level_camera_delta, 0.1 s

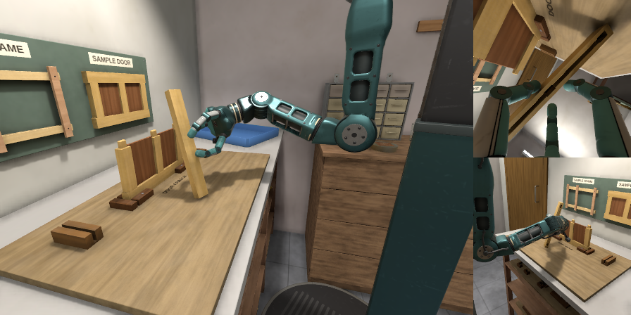R -113 140 536, -57 34 -75, 80 -1 -60, 46, tips 0 -31 152, 27 15 153, -27 16 153. Base. Camera 1118, 0 32 95, 100 1 0

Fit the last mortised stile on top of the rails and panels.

R500500500t500500499i501500500m500500500 B500500500
